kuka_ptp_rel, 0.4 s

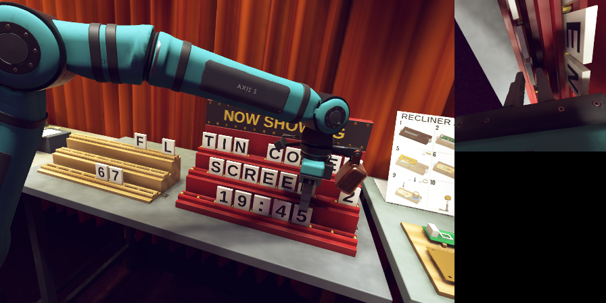R joints 70 17 86 0 77 32, 322 -718 94, 0 0 -100, 98 -21 0, 20. Camera -261 -570 400, 94 9 -32, 12 -99 9

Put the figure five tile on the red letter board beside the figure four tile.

PTP_REL {A1 3.10, A2 -5.51, A3 0.50, A4 5.93, A5 1.97, A6 -3.89}
